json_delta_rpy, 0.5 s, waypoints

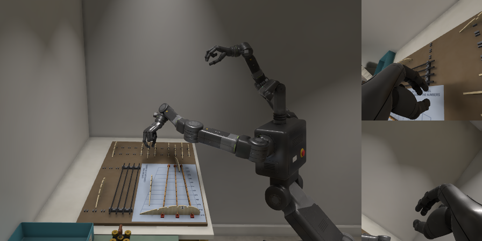R 477 45 598, 46 54 -71, 46 54 71, 14, tips 15 32 125, 23 62 125, 7 61 125, -10 40 66, -22 40 59. L 661 318 120, -21 15 -97, -30 -95 -8, 14, tips 15 -33 124, 24 -61 125, 6 -61 125, -10 -40 66, -21 -39 60. Base. Camera -537 1525 820, 60 -74 -31, -77 -64 4

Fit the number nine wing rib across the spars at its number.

{"right": {"position": {"x": -0.1, "y": -0.2, "z": 0.0}, "thumb": {"thumb_x": 0.0, "thumb_y": 0.0, "thumb_z": -0.7}, "index": {"index_x": 0.1, "index_y": 0.4, "index_z": 0.1}, "middle": {"middle_x": 0.0, "middle_y": 0.5, "middle_z": 0.0}, "ring": {"ring_x": -0.1, "ring_y": 0.4, "ring_z": -0.6}, "little": {"little_x": 0.2, "little_y": 0.0, "little_z": -0.3}}, "left": {"position": {"x": 68.1, "y": -102.5, "z": -22.9}, "rotation": {"roll": -4.7, "pitch": -21.1, "yaw": -23.3}, "thumb": {"thumb_x": 0.1, "thumb_y": 0.4, "thumb_z": 0.0}, "index": {"index_x": 0.0, "index_y": -0.1, "index_z": 0.0}, "middle": {"middle_x": 0.0, "middle_y": -0.4, "middle_z": -0.1}, "little": {"little_x": -0.1, "little_y": -0.1, "little_z": 0.1}}, "base": {"forward": 0.0, "left": -0.1, "turn_left": 0.0}}
